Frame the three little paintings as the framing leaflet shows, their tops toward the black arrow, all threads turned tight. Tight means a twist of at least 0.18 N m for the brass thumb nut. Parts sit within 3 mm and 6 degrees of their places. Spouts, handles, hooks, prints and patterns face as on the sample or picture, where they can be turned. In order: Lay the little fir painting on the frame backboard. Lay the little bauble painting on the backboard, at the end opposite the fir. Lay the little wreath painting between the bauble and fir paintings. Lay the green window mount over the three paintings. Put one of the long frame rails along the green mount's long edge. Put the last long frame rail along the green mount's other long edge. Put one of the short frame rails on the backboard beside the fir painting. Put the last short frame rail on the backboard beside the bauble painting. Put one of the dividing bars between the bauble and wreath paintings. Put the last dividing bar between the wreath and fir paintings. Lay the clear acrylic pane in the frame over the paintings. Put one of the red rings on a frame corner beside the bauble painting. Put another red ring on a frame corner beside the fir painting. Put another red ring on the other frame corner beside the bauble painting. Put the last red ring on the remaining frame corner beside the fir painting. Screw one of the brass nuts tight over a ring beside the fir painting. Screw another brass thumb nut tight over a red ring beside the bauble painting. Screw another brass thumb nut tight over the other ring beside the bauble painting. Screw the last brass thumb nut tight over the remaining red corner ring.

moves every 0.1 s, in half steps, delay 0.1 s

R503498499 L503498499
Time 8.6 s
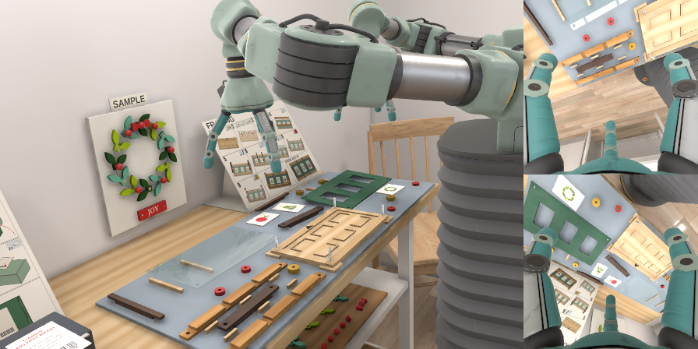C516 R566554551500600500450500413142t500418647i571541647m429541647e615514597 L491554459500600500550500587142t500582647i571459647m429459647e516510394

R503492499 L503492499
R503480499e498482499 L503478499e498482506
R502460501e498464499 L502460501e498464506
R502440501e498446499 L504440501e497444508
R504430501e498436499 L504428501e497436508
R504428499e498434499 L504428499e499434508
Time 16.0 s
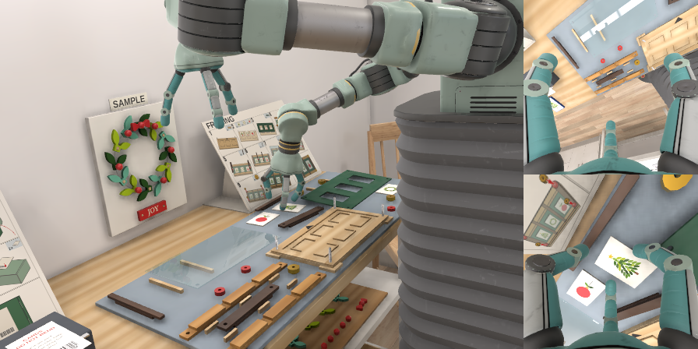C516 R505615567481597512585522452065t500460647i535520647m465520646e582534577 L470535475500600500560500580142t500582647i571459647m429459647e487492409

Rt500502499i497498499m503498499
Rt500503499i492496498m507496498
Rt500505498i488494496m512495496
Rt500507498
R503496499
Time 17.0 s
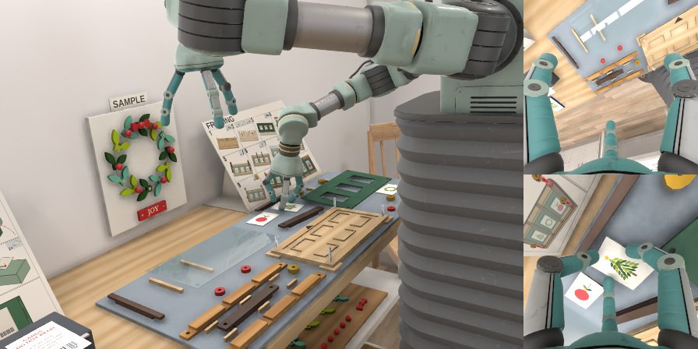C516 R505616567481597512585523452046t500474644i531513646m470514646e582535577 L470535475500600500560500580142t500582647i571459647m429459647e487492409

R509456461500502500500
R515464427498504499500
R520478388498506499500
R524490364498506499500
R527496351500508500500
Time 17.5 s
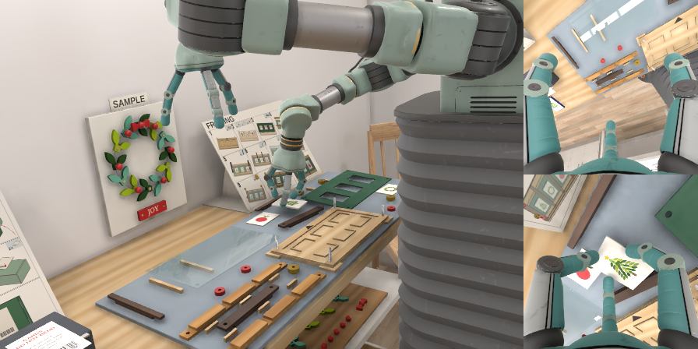C516 R507610555481598512584522450046t500474644i531513646m470513646e580531577 L470535475500600500560500580142t500582647i571459647m429459647e487492408

R528498347500508500500
R528498347500508500500
R528500349498508499500
R526498348498508499500
R525498350498508499500e443508414
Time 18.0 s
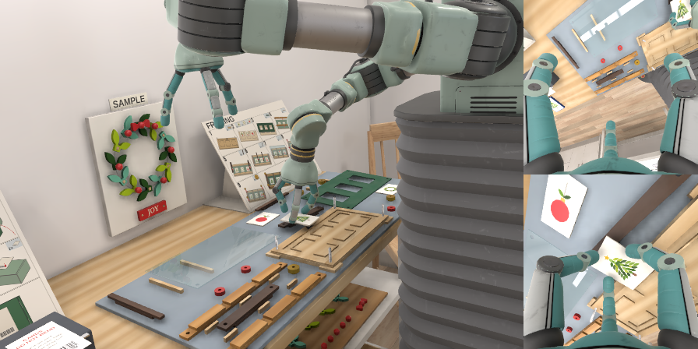C516 R512610525482598513581522445046t500474644i531513646m470513646e572533567 L470535475500600500560500580142t500582647i571459647m429459647e487492409

R525498356e443498410
R524498371500506500500
R519498397
R515498427500504500500
R511498457
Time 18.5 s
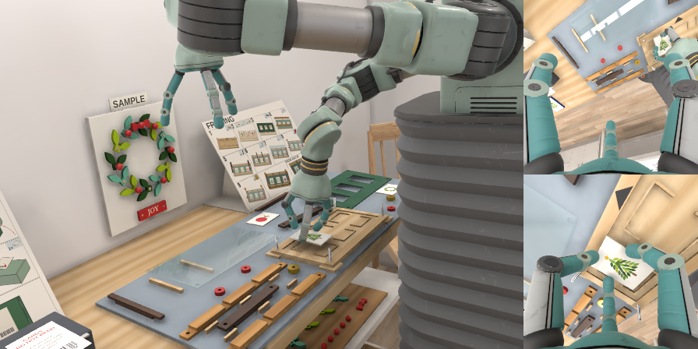C516 R516610498482598513578522442046t500474644i531513646m470513646e561534550 L470535475500600500560500580142t500582647i571459647m429459647e487492409

hold
hold
hold
hold
hold
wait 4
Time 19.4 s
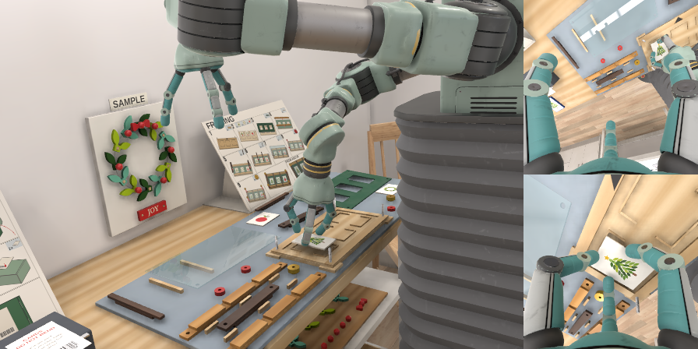C516 R517610494483598513578522441046t500474644i531513646m470513646e560534546 L470535475500600500560500580142t500582647i571459647m429459647e487492409

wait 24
R504508501498502499500
R504516501499504497500
R503516503
hold
R502504501
R503506499
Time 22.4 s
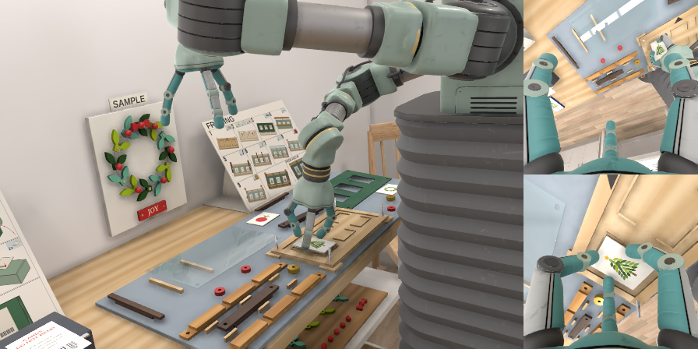C516 R517612495484598513577520440046t500474644i531513646m470513646e560536546 L470535475500600500560500580142t500582647i571459647m429459647e487492409

R503506499t500496501i493500498m507500498
R502504501t500489502i501504499m499504499
R502502501t500484502i506507500m494507500
Ri507508501m493508501
Rt500493501
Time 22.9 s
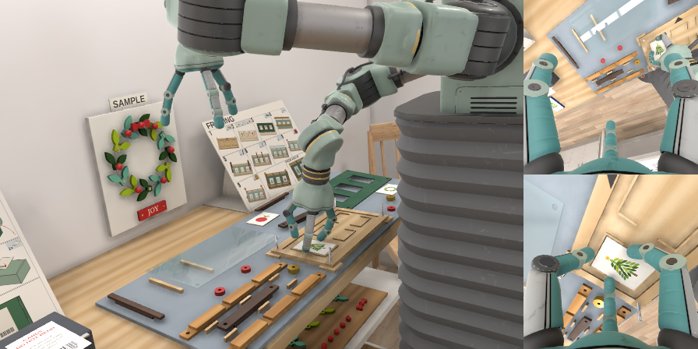C516 R517614495484598513577520440056t500464646i532516646m469517646e560537545 L470535475500600500560500580142t500582647i571459647m429459647e487492409

Ri502503500m497502500
Rm498501500
R504496501m498501500
R504486501m499501500
R504472501
R504452501500498500500
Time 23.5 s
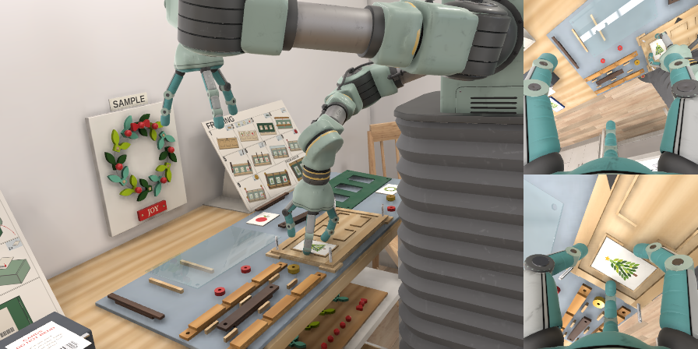C516 R517614495484598513577520440070t500457647i537521647m463521646e560537546 L470535475500600500560500580142t500582647i571459647m429459647e487492409

R508440507500494500500t500496500i504502500m496502500 L504498501t500496500i496502500m504502500
R527446526500474494500t500488500i511506500m489506500 L508510513t500488500i489506500m511506500
R546464550502450488500t500486500i513507500m488507500 L513524530503500499500t500488500i490506500m510506500
R567484574503426484500 L521548556505500498500t500490500i491506500m509506500
R581494590504410482500i505503500 L528568578506500496500t500494500i491506500m509506500
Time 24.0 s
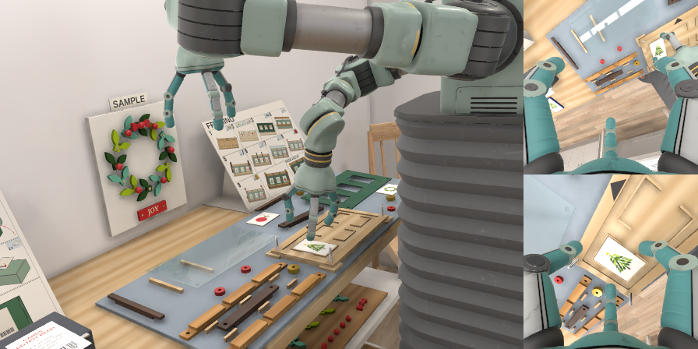C516 R520605498485598511584519449090t500447647i545526647m454526647e561529551 L470537477500600500560500580127t500572647i562464647m438464647e487493410

R587498596502402482500 L532588596506498496500t500495500i490506500m510506500
R589500597502400482500 L535596606508498496500t500495500i490505500m510505500
R589502597500400481500 L536602610508498496500t500494500i490505500m510505500
R589502597500400483500 L538602611508498494500t500493500i490505500m510505500
R589500597497400484500 L538602611508498494500t500492500i490506500m510506500
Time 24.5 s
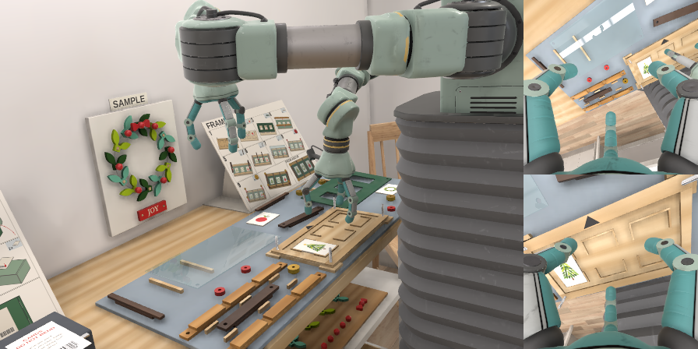C516 R536605516492599506599508512099t500443647i550529647m450529646e572521571 L476554495503600504559495580100t500562647i548472647m452472647e484504423

R589500597496398486500 L538602611510498495500t500491500i491505500m509505500
R589500597494398487500 L538602611510498495500t500491500i496503500m504503500
R591502598493398489500 L538604611510498495500t500491500i497502500m503502500e526584596
R591502598491398490500 L538604611508498494500t500490500e535584601
R589500597488398492500e597466557 L538604611508500494500t500498499i494503499m506503499
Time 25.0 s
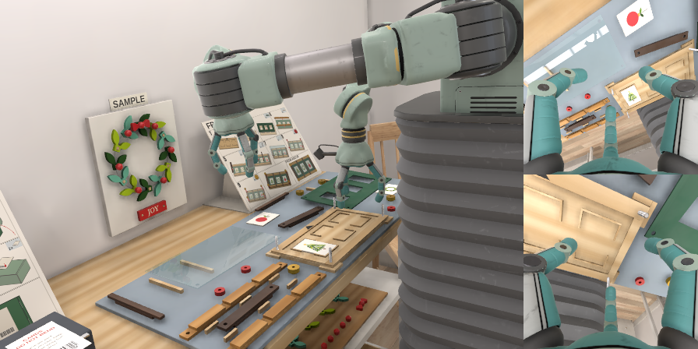C516 R554605536500600499568501573099t500443647i550529647m450529646e588511587 L483575518508599510558487581075t500549647i538478647m462478647e486520442

R587500596487398493500e611486558 L538604611508500496500t500498500i499500500m501500500
R587500596486398493500e621504555 L536602610508498496500t500498500
R590502595485398495500e623508549 L534596603510498497500i502499500m498499500
R590502595484398497500 L533588594508498496500
R590502595482398498500 L525570572508500496500
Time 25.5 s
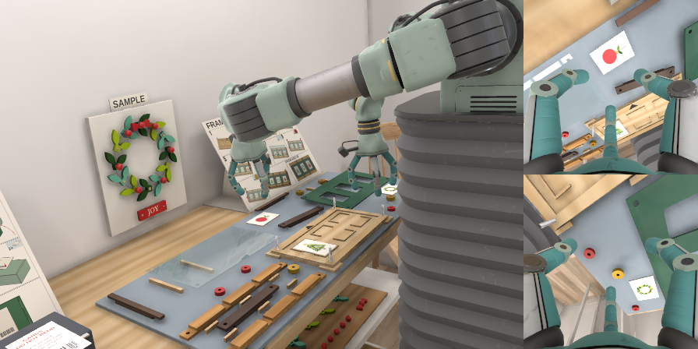C516 R571606555507599492504507600099t500442647i550529647m450529646e610507599 L490596541511598515556481580068t500543647i536479647m464479647e496534462

R586502594481400500500 L519550553
R578500587481408500500e582488514 L510528527
R567500574482418502500e579504511
R554498557487436502500e569520507 L500502500
R539498539489454500500e553524506
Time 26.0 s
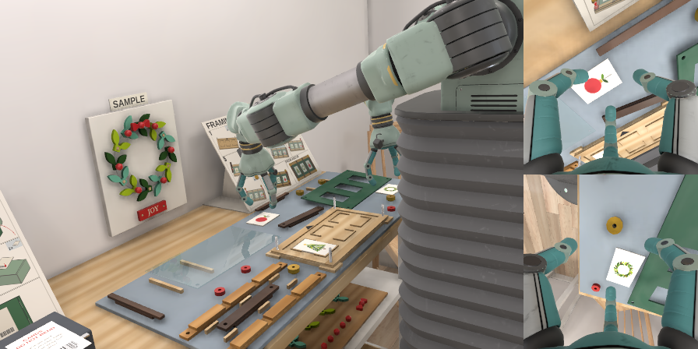C516 R588607574514598486443519580099t500442647i550529647m450529646e630504603 L493607552513598518556478580068t500542647i536479647m464479647e504539473

R524498521496472501500
hold
R504498501 L501496496
hold
R499496497500500500500
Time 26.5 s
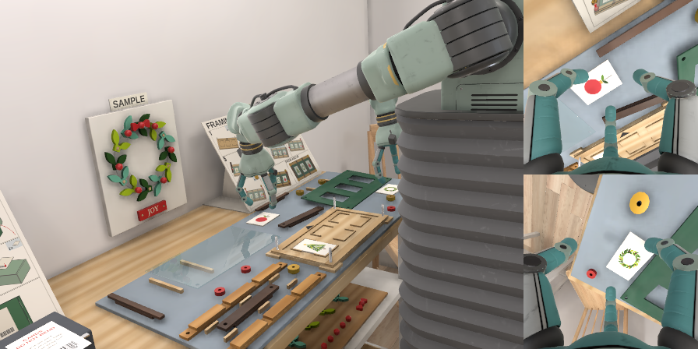C516 R594607580517597485427522565099t500442647i550529647m450529646e638507604 L493607552513598518556478580068t500542647i536479647m464479647e505539474

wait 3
R501498496
hold
L502494494
hold
L502494494
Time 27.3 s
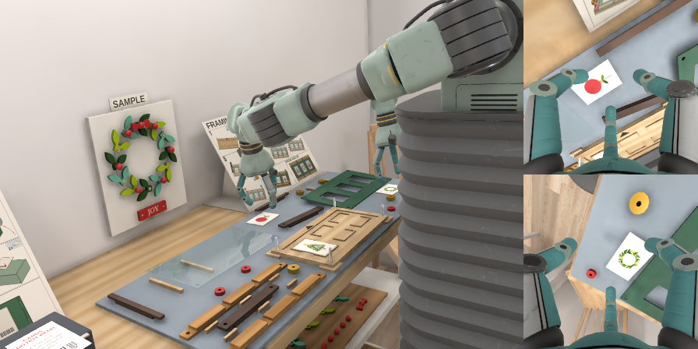C516 R593607580517597485427522565099t500442647i550529647m450529646e638507604 L493607552513598518556478580068t500542647i536479647m464479647e505539474

hold
hold
R501510498e494516498 L502510494
R499522496e496530499 L504524495502498501500
R499532496501500498500e492538499 L505536493
R499530496 L504536495
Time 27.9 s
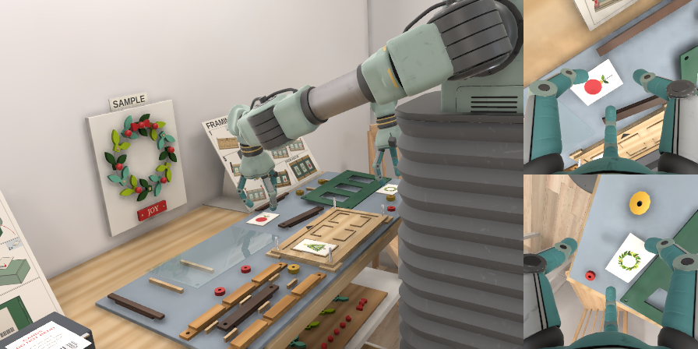C516 R593609579517597485427523565099t500442647i550529647m450529646e638509604 L494609552513597518556478580068t500542647i536479647m464479647e504541473

R501528498 L503532497
R501526496t500506500i497498500m504498500 L503530497t500495500i496502500m504502500
R501518498t500513500i490494500m511494500 L501520496t500488500i490506500m510506500
R501510498i490494500 L501510496t500488500i490506500m510506500
Ri491495500m504497500 Lt500497499i497502499m503502499
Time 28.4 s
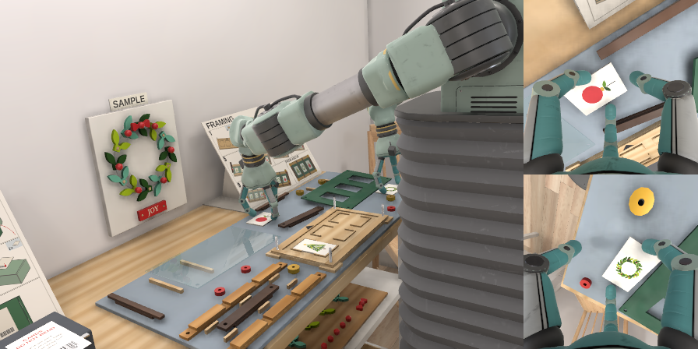C516 R593615579518597485427523565085t500451647i545526647m456526647e637514603 L494615552513597519555477580055t500534647i531482647m469482647e507544474

Rt500499500i499500500 Lt500496498i493504497m507504497
Rt500501499i495498499m506498499 Lt500494497i488506496m512506496
R501498496t500505499i490496499m511495499
Rt500508498i487494498m514493498 Lt500496499
Rt500506499
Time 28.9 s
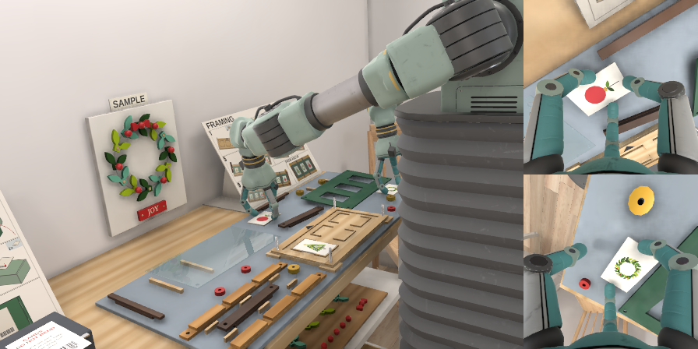C516 R593615579517597485427523565078t500457646i544523647m457522646e637514603 L494616552513597519555477580046t500526644i531487646m469487646e507545474

hold
R501494496i487497498m512497498 L501492496
R501484498t500495501i493501500m505502500 L502478494
R501470498i492501500m506502500 L507460492500494500500
R501452498i491501500m507502500 L527456484498478499500
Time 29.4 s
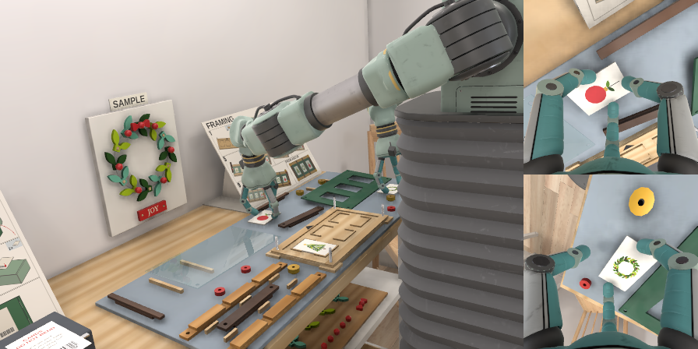C516 R593614579517597485427523565076t500459646i544522647m457521647e637514603 L494615552513597519555477580045t500525644i531487646m469487646e507544474

R501442496i490500500m508502500 L553462476494456500500
R501442496i489499499m510501499 L580478465491434501500
R501452496i488499499 L597488458491418501500
R501470498i487498499m512499499 L606496452493408502500e492520468
R501484498m513499499 L610498452495404502500e493506483
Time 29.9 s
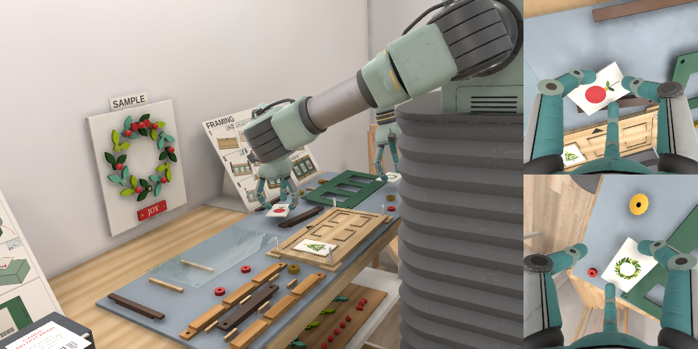C516 R593605579517597485427523565079t500457646i543524647m457524647e640509604 L506609546505598518523482596045t500525644i531487646m469487646e502545466

Ri486497498m514498498 L610498452497402501500e494488500
Ri485497497m515498498 L610498452497402501500e498482512
Ri484497497m516497498 L610500452502402501500e504480525
Ri483497497m517497497 L610500452503406503500e510478537
Ri482496497m518496497 L601500455505412504500e514476545
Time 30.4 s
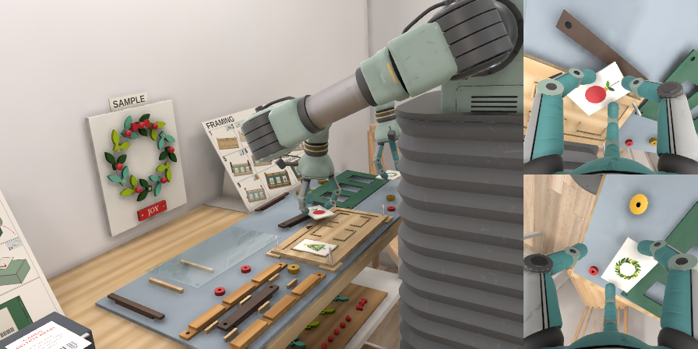C516 R593604579517597485427523565079t500457646i543523647m456524647e640508604 L528610537492598515459483589045t500525644i531487646m469487646e501544464

Ri481496497m519496497 L588498461506422502500e519478549
Ri480496497m520495497 L566498470506440502500e517480542
Ri479496496m521495496 L548498477504456501500e513480534
Ri478496496m522495496 Le509486522
Ri477495496m523495496 L513498492
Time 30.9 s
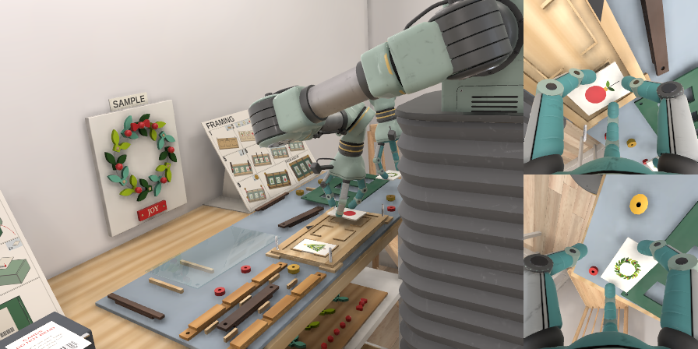C516 R593604579517597485427523565079t500457646i543523647m457524647e640508604 L543610531483598513424478561045t500525644i531487646m469487646e504540473

Ri476495496m524495496 L506498496500496500500
Ri475495495m525494495
Rm526494495
Ri474495494m527494494
Ri473495494m528494494
Ri472494494m529494493
R498496495i471494493m530493493
Ri470494493m531493492
Ri469494493m532493492
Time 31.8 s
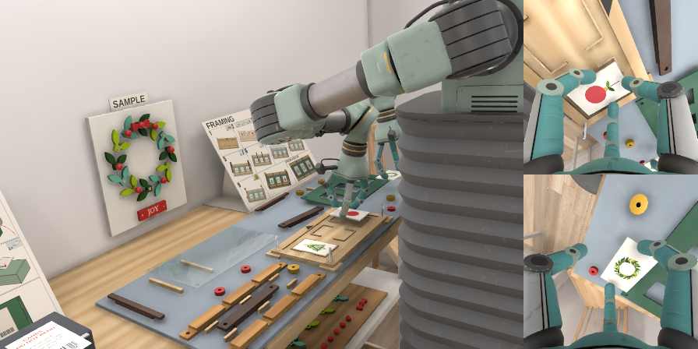C516 R593604579517597485427523565078t500457646i543523647m457523647e640508604 L544610530482598513422478559045t500525644i531487646m469487646e505539474

Ri468494493
R501498496i467494492m533493491
Rm534493491
Ri466494491m535493490
Ri465493491m536492490
Ri464493491m537492490
Ri463493490m538492489
Rm539492489
Ri462493489m539492488
Ri461493489m540492488
Ri460492488m541492487
Ri459492488m542491487
Ri458492487m543491486
hold
Ri457492486m544491486
Ri456492486
Rm545491485
Ri455492485
Ri454492485m546492485
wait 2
Rm546492485
Ri454493485
Rm546493485
Rm547493485
Ri453493485
hold
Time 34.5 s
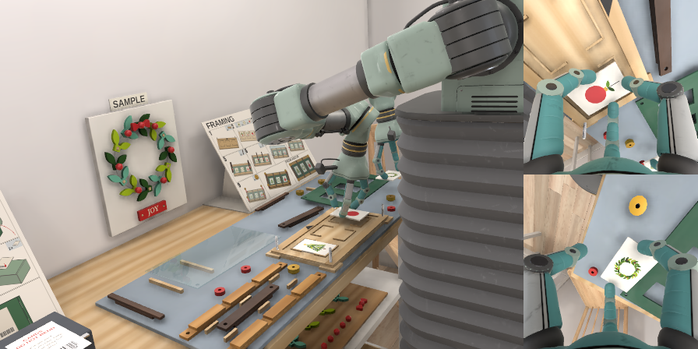C516 R593604579517597485427523565078t500457646i543523647m457523647e640508604 L544610530482598513422478559045t500525644i531487646m469487646e505539474

Ri453494484m547493484
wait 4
Rm547494484
Ri453494484
Rm548494484
hold
L499502497501500498500
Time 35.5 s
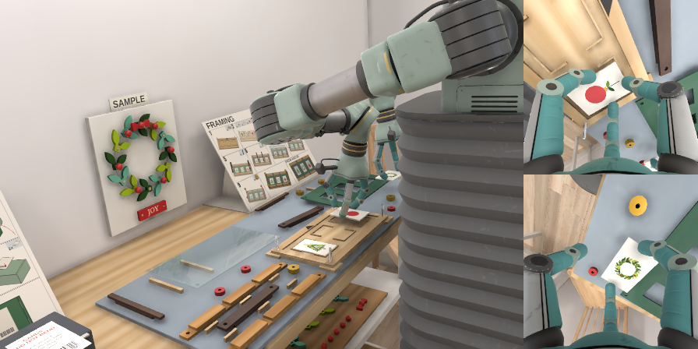C516 R593604579517597485427523565079t500457646i543524647m457524647e640508604 L544610530482598513422478559045t500525644i531487646m469487646e505539474

L499512497e500502500
Ri452494484 L499516497e500502500
hold
L501506498
L501506498e501498503
